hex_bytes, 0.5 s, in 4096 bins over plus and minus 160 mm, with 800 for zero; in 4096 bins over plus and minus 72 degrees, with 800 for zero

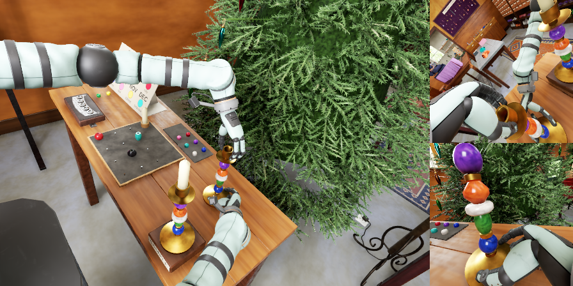R 113 647 501, -50 60 63, 77 -2 63, 38, tips 22 5 104, 19 75 106, 5 37 56. L 105 452 508, 0 100 0, -64 -1 77, 31, tips 14 -19 105, 20 -62 105, 5 -63 105. Base. Camera 662, 10 64 76, 99 -15 0

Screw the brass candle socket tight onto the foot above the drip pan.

8057FF806800800800B6980080080080080080080080080080181780480180C2E4A517F07F7800800800800800800800800800800
